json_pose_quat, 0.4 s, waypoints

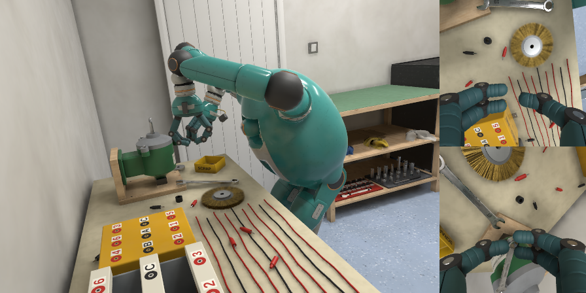R 413 124 978, 50 0 -86, 69 60 41, 4, tips 0 -13 128, 12 8 131, -12 9 131. L 455 279 1019, 0 0 -100, -92 38 0, 14, tips 0 16 130, 12 -15 131, -12 -15 131. Base. Camera 638 1173 1282, -27 -92 -29, -94 32 -12
{"right": {"position": [0.413, 0.124, 0.978], "rotation": [0.233, 0.434, 0.862, 0.120], "gripper": 0.004, "thumb": [0.000, -0.013, 0.128], "index": [0.012, 0.008, 0.131], "middle": [-0.012, 0.009, 0.131]}, "left": {"position": [0.455, 0.279, 1.019], "rotation": [0.002, -0.556, 0.831, 0.000], "gripper": 0.014, "thumb": [0.000, 0.016, 0.130], "index": [0.012, -0.015, 0.131], "middle": [-0.012, -0.015, 0.131]}, "base": [0.000, 0.000, 0.000]}

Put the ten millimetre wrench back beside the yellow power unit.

{"right": {"position": [0.422, 0.127, 0.979], "rotation": [0.233, 0.454, 0.852, 0.114], "gripper": 0.000, "thumb": [0.000, -0.004, 0.123], "index": [0.012, 0.005, 0.129], "middle": [-0.012, 0.001, 0.126]}, "left": {"position": [0.456, 0.280, 1.018], "rotation": [0.001, -0.556, 0.831, -0.001], "thumb": [0.000, 0.015, 0.129]}}
